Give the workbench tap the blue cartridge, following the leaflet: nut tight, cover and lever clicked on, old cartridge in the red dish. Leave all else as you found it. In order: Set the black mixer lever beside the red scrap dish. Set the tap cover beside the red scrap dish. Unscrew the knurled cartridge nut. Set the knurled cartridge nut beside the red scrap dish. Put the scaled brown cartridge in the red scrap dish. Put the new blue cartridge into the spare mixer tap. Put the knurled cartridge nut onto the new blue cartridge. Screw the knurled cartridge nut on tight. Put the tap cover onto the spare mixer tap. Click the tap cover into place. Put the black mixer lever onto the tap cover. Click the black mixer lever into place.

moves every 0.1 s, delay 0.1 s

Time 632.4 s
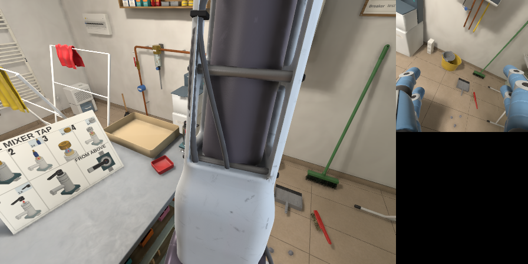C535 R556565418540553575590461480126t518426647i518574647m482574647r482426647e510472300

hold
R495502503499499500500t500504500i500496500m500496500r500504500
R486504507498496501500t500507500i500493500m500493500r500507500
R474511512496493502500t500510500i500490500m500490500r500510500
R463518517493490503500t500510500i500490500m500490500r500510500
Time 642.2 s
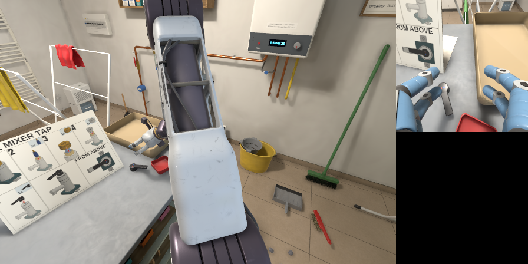C535 R434623416431563535545500589070t518457647i518543646m482543647r482457647e489500350

R541471530500508500500
R543477532500509500500
R545484533500509500500
R547493534500508500500
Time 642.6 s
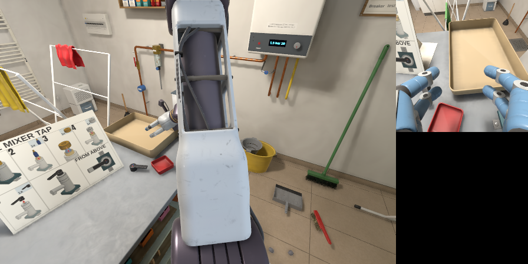C535 R452612430436563544556500583070t518457647i518543646m482543647r482457647e499496347

R547499534500508499500
R547505534500507499500
R544510531501506500500
R531521522501504500500
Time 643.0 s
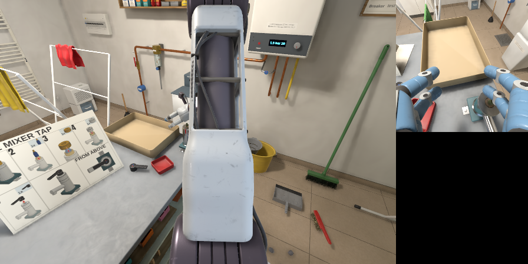C535 R473612445441563550565500576070t518457647i518543646m482543647r482457647e509502353

R516529512500503500500
R506528505
R502521501
R500513500
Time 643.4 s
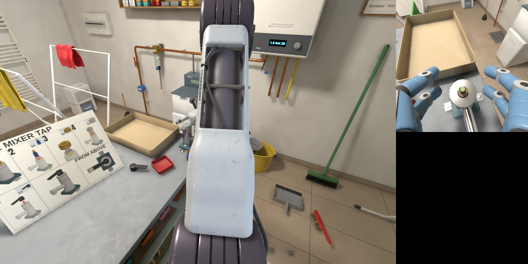C535 R480623450442563552567501574070t518457647i518543646m482543647r482457647e511510360

R500507500
hold
R499501500
hold
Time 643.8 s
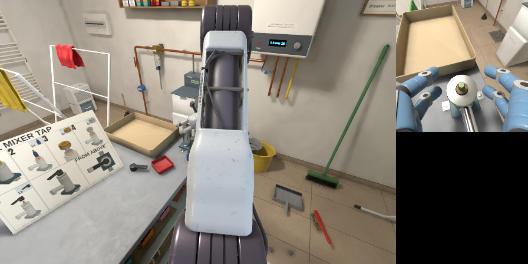C535 R480626450443563552568500574070t518457647i518543646m482543647r482457647e511511361

hold
Rm500492500r500509500
Rm500487501r500513501
Rm500481497r500519497
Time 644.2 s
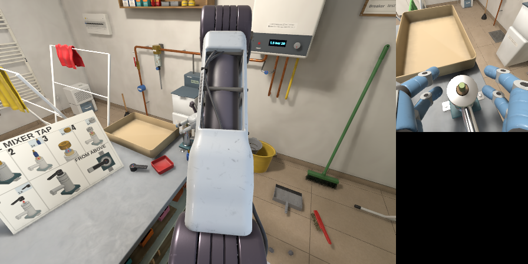C535 R480626450443563552568500574070t518457647i518543646m482537647r482463647e511511361

Rm500481496r500519496
Rm500482495r500518495
Rm500482495r500518495
hold
Rm500482495
R501499499
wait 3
R501498499
R501497499
R501496500
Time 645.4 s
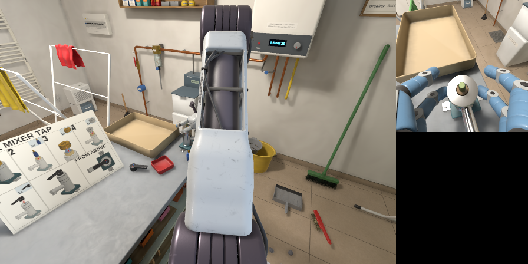C535 R480626450442563552568500574070t518457647i518543646m482531646r482470646e511511361

hold
R500498500
R499498500
R500495500
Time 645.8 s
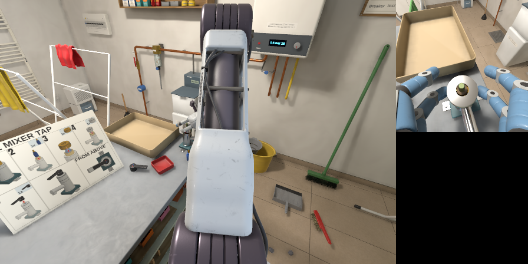C535 R480625450443563552568500574070t518457647i518543646m482531646r482470646e511510360

R500488500
R500479498
R497469491
R494462481
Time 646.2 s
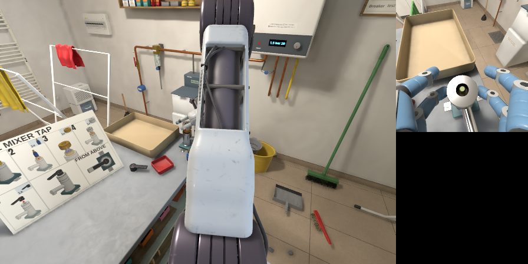C535 R480618449443563552568500574070t518457647i518543646m482531646r482470646e510504355

R490468465
R486480451500501500500
R484493445
R484505444500501500500
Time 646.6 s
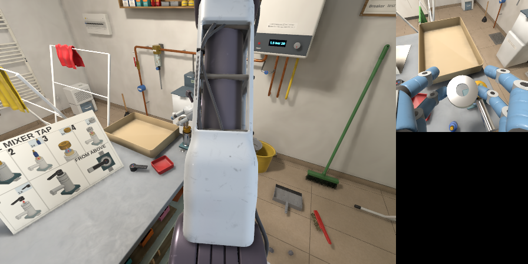C535 R476606435443563553568500573070t518457647i518543646m482531646r482470646e508493343

R485521448
R486533453
R489542459499501500500
R490546463
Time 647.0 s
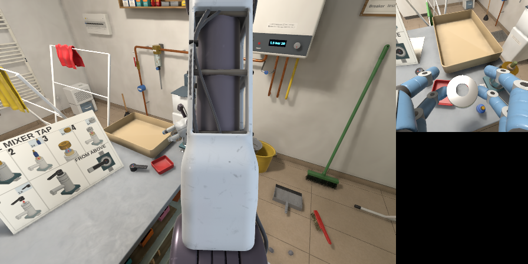C535 R469617410444563554569500572070t518457647i518543646m482531646r482470646e504491341

R490548465
R491547466500501500500
R492545472
R494542480
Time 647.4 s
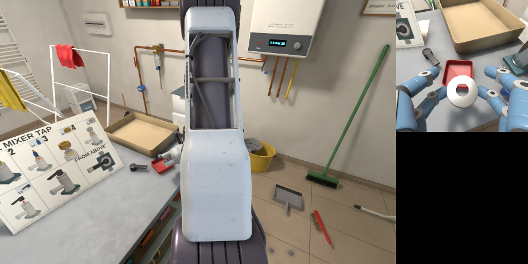C535 R465635396445563555571500571070t518457647i518543646m482530646r482470646e500502353

R497533489
R499523495
R500513499
R500506500
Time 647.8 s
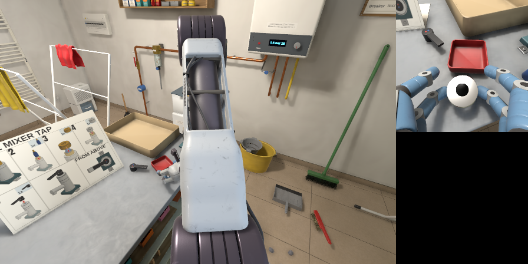C535 R464650391445563555571500571070t518457647i518543646m482530646r482470646e498518366

R500502500
hold
hold
R500500500
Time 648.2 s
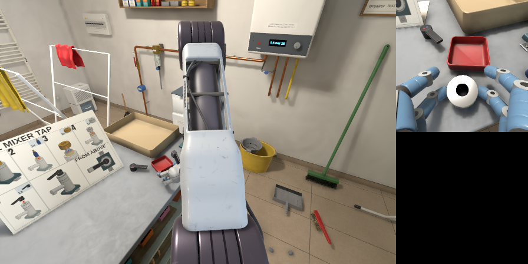C535 R464651391445563555571500571070t518457647i518543646m482530646r482470646e498518366

R500501500
R500503500
R500500500
hold
hold
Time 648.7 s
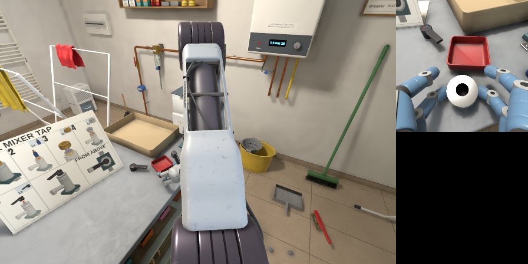C535 R464651391445563555571500571070t518457647i518543646m482530646r482470646e498518366

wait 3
Rm500487497r500513497
Rm500516500r500484500
Rm500517500r500483500
Rm500519501r500481501
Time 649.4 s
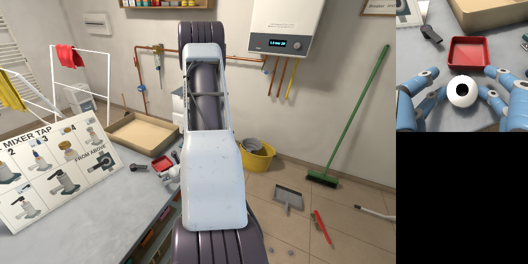C535 R464651391445563555571500571070t518457647i518543646m482535646r482466646e498518366

Rm500509500r500490500
Rm500499500r500499500
Rm500495500r500504500
Rm500495500r500505500
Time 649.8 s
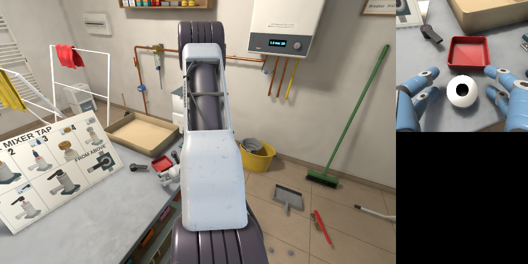C535 R464651391445563555571500571070t518457647i518543646m482547646r482453646e498518366

hold
hold
hold
R500490500t500503500i500496500m500497500r500503500
R500478501498501503500t500507500i500493500m500493500r500507500
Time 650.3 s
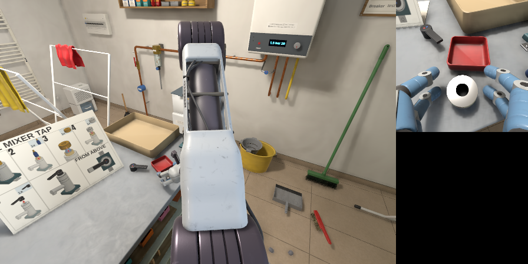C535 R464651391445563555571500571070t518457647i518543646m482543646r482457647e498516365

R503467508492502514500t500510500i500490500m500490500r500510500
R505462517484501524500t500505500i500495500m500495500r500505500
R508467522479500526500t500505500i500495500m500495500r500505500
R509476524476499523500t500504499i500495499m500495499r500505499
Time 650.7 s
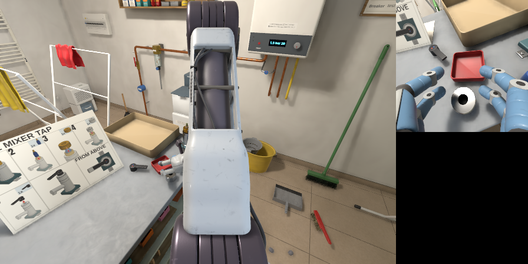C535 R465636395431556546569529567053t518465647i518535646m482535647r482465647e509507358

R509481523473498519500t500501500i500499500m500499500r500501500
R508483522471497514500t500502500i500498500m500498500r500502500
R507484522470497511500t500499500i500500501
R507484521469498506500m500499500
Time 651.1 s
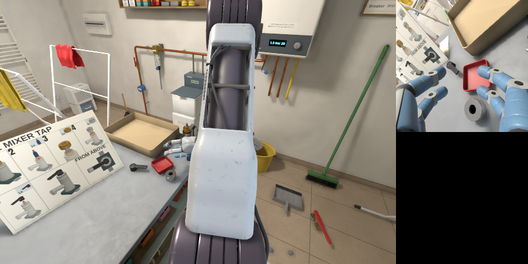C535 R468628405417551522555569548048t518468647i518532646m482532646r482467646e516508358

R507484521468499500500
R506484522467499495500
R506485524467502489500
R506486525468504483500t500501500
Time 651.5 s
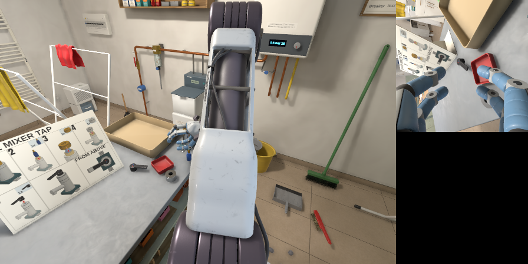C535 R471621413418557494556582511048t518467646i518532647m482532646r482468646e514511360

R506487526470508478500
R506489528473513472500
R506490529479518468500
R506493529484522467500
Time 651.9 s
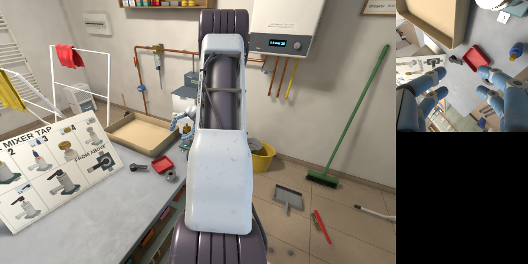C535 R474616425441577476580552470047t518468646i518532647m482532646r482468646e507513363

R507495529490526467500
R506498530496528468500
R507501531502530470500
R507506532506531473500
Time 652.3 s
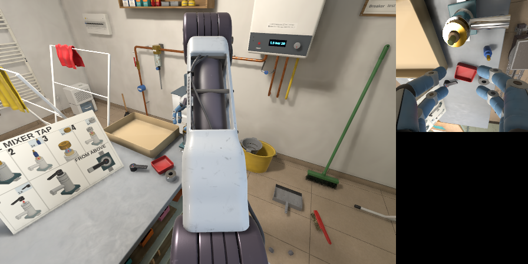C535 R478614438475595483575508434047t518468646i518532647m482532646r482468646e498515364

R506515525508527479500
R503527516508521484500
R502529507505512491500
R500526502502504497500
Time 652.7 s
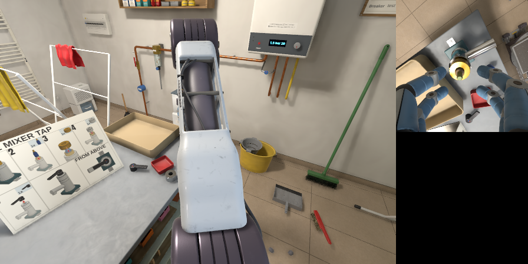C535 R481620448498600497549499413047t518468646i518532647m482532646r482468646e493517365

R500517499
R499509499
R500504499
hold
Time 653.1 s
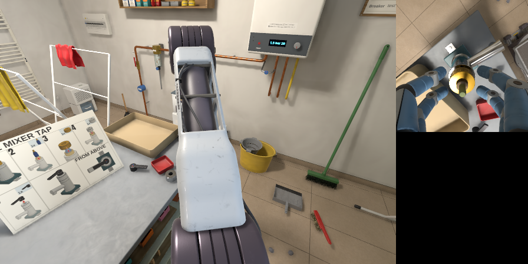C535 R481628449500600499545499411047t518468646i518532647m482532646r482468646e492521367

hold
R500500500
Rt500501500i500498499r500501500
Rt500504500i500495499m500496500r500504500
R500500500500499500500t500505500i500495500r500505500
R500500500500498500500t500505500i500496500m500496500
Rt500505500i500496500m500496500r500505500
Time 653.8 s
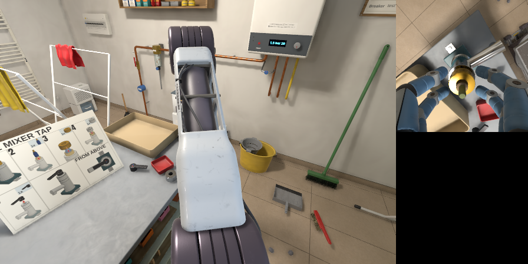C535 R481629449500600499546499411039t518472646i518528646m482529646r482472646e492521367

R500500500500499500500t500505500i500495500m500496500r500505500
R500500500500498500500t500505500m500496500
Rt500505500i500496500m500496500r500504500
R500500500500499500500t500505500i500496500m500496500r500504500
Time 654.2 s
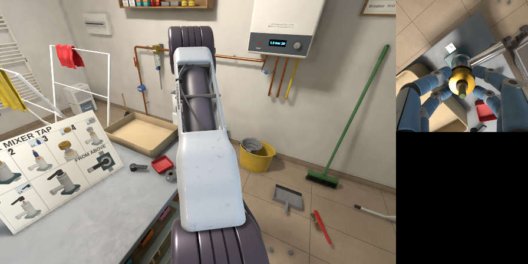C535 R481629449500600499549499413028t518478646i518523646m482524646r482477646e492521367

R500500500500498500500t500505500i500496500m500496500r500504500
R500500500500498500500t500499500i500496500m500496500r500505500
R500500500500495500500t500499500i500499500m500501500r500499500
R500500500500490500500t500511496i500485495m500485495r500515495
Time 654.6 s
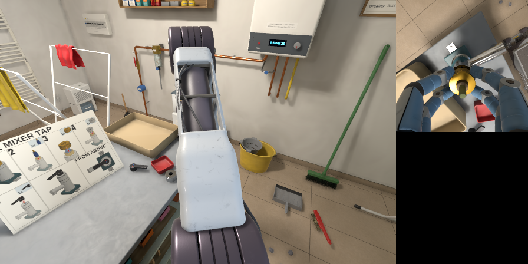C535 R481628449500600499551499414024t518480647i518520647m482522647r482479647e492521367

R500500500500474500500t500523490i500471486m500471487r500530486
R500500500500457500500t500526488i500467482m500467483r500534482
R500499500500448501500t499525487i500464479m500464480r500538478
R500498500500445501500t498526485i500461476m500462477r500540476
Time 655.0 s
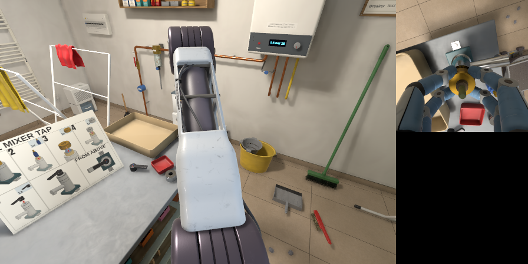C535 R481629449501600499579499439015t521486645i518517645m482518645r482482646e492521367

R500498500500445500500t497528482i500458472m500459473r500543472
R500498500500445500500t497528483m500459474
R500498500500445501500
R500498500500445501500
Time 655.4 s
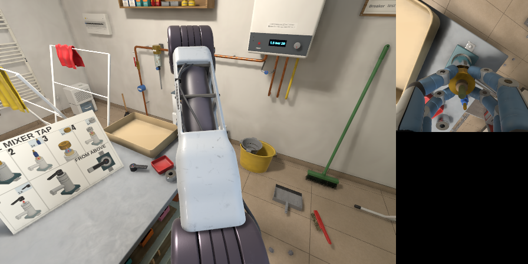C535 R481629449501600500596499527013t521487644i518517645m482517645r482482645e492520367

R500498500500446501500
R500498500500446501500
R500498500500446501500
R500498500499446500500
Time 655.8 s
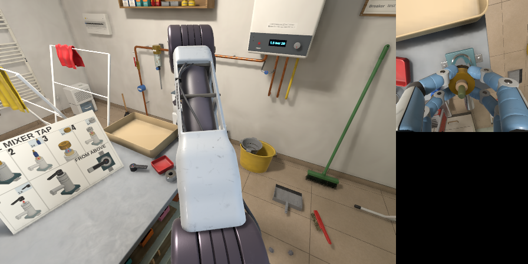C535 R481629449500600501546499589013t521487644i518517645m482517645r482482645e492520366

R500498500499446500500
R501498500500445501500
R501498500500445501500
R501498500499446501500
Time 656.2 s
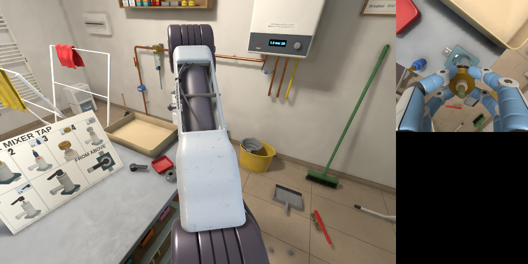C535 R481629449500600501476499597013t521487644i518517645m482517645r482482645e492519366

R500498500499446500500
R500498500499446500500
R501498500499446501500
R501498500499446501500
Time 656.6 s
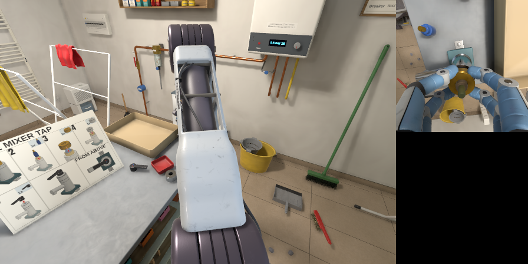C535 R481629449500600501413499548013t521487644i518517645m482517645r482482645e492520367

R501498501500445500500
R500498501500445500500
R500498501499446500500
R500498501499446500500
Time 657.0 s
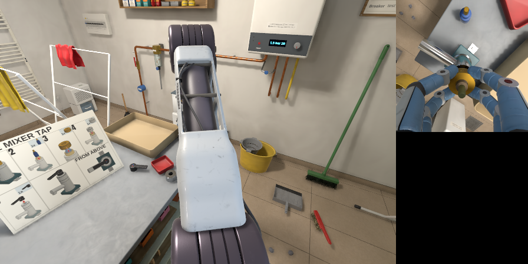C535 R481629448499600500409499459013t521487644i518517645m482517645r482482645e492520367

R500498501500445500500
R500498501500446500500
R500498501499458500500
R500498501500472500500
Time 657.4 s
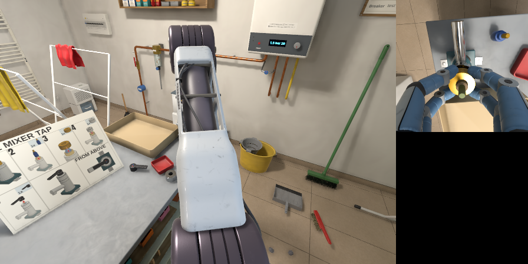C535 R481629448499600500465499406013t521488644i518517645m482517645r482482645e492520367

R500498501500485499500
hold
hold
R500500500500500500500
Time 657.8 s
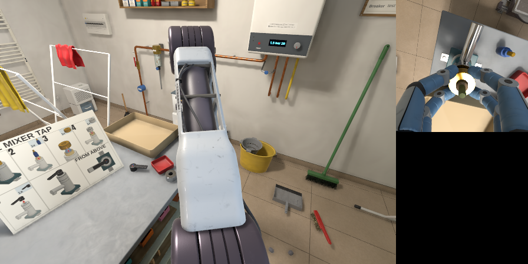C535 R481629449500600499484499401013t521488644i518517645m482517645r482482645e492520367

hold
hold
hold
R500500500500500500500
hold
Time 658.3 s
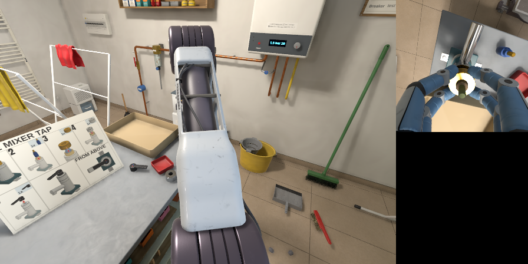C535 R481629449499600499484499401013t521488644i518517645m482517645r482482645e492520367

Rt497526484m500459473
hold
hold
R500499500500501499500t498515493i500474488m500475488r500527488
R500498501500502499500t500501499i500497499m500497499r500503499
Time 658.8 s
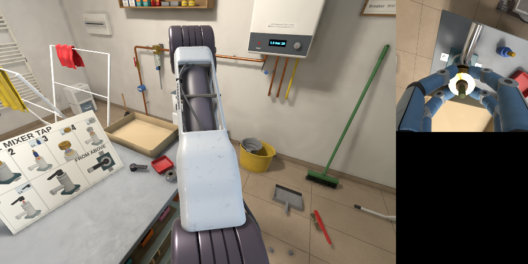C535 R481629448499600499484499401013t521488644i518517645m482517645r482482645e492520367

Rt500499500i500501500m500501500r500499500
R500499500500502500500
R500499500t499500500i500499500
R500499500500502500500i500500499m500499500r500499500
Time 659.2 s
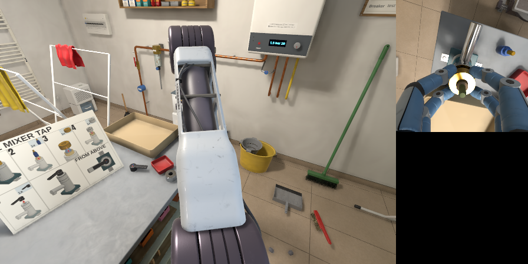C535 R481628449500600500481499402018t522485645i518519646m482520646r482480646e492520367

R500499500500507500500t499497500i500503500m500503500r500496500
R500499500500516500500t498489500i500508500m500508500r500492500
R500500500500532499500t498487500i500509500m500509500r500491500
R500500500500546499500t498490501r500495500
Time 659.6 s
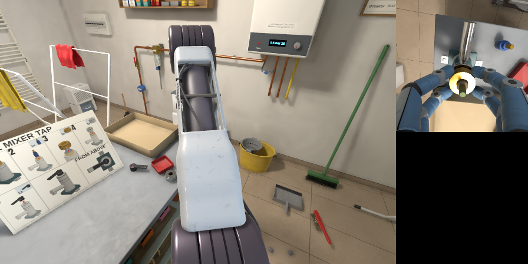C535 R481628449500600500456500410034t520476645i518526646m482526646r482473646e492520367

R500500500500553500500t499497501i500502500m500502500r500499500
R500500500500555500500t499500501m500499501
R500501500500554500500i500499501
R500500500500554500500
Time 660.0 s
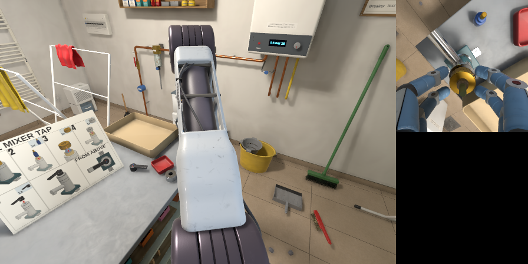C535 R481628449499600500408499461040t519472646i518528646m482529646r482472646e492520367

R500500500500555500500m500499500
R500500500500555500500
R500500500500554499500
R500500500500554499500
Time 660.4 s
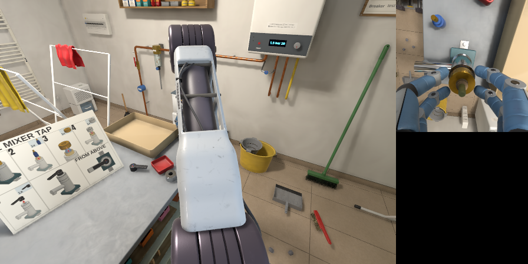C535 R481628449500600501414499551039t518472646i518528647m482528647r482472646e492520367

R499500500500554500500
R500500500500555500500
R500500500500555500500
R500500500500554500500
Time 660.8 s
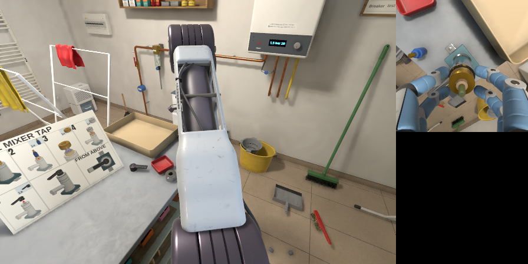C535 R481628449500600501469499595039t518472646i518528647m482528647r482472646e492520367

R500499500500554499500
R500500500500555499500
R500500500500555500500
R501500500500554500500
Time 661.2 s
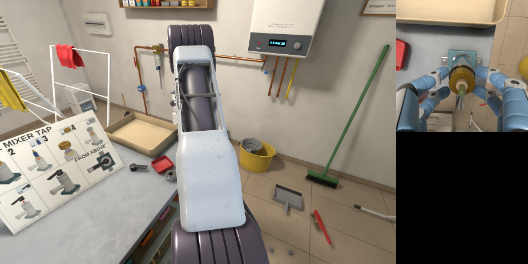C535 R481628449500600500558500581039t518472646i518528647m482528647r482472646e492520367

R500500500500554499500
R500500500500554499500
R500500500500555499500
R500500500500555499500
